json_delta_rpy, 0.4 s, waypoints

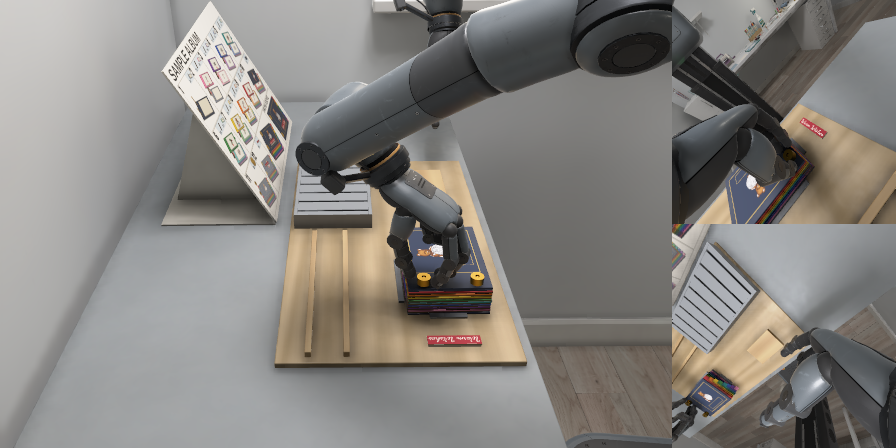R 489 -311 147, -19 94 -30, 9 -28 -95, 59, tips 17 -5 124, 28 96 125, 6 44 75, -13 40 66. L 522 106 72, 0 0 -100, 98 -21 0, 21, tips 17 -28 123, 25 -65 125, 6 -66 125, -13 -40 66. Base. Camera 551 816 582, 10 -84 -53, -99 -11 -1

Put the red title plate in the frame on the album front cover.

{"right": {"position": {"x": 0.4, "y": 84.2, "z": -11.0}, "rotation": {"roll": -11.3, "pitch": -7.7, "yaw": 27.7}, "grip": 0.34, "thumb": {"thumb_x": 0.1, "thumb_y": 19.2, "thumb_z": -13.7}, "index": {"index_x": -1.6, "index_y": -18.7, "index_z": -15.6}, "middle": {"middle_x": 0.0, "middle_y": 0.0, "middle_z": -0.1}, "ring": {"ring_x": -0.2, "ring_y": -0.2, "ring_z": 0.3}}, "left": {"position": {"x": -9.9, "y": 22.6, "z": 49.2}, "thumb": {"thumb_x": 0.0, "thumb_y": 0.2, "thumb_z": 0.1}, "index": {"index_x": 0.1, "index_y": 0.1, "index_z": 0.0}, "middle": {"middle_x": 0.0, "middle_y": 0.4, "middle_z": -0.9}, "ring": {"ring_x": -0.3, "ring_y": -0.6, "ring_z": -0.6}}, "base": {"forward": 0.1, "left": 0.1, "turn_left": 0.0}}
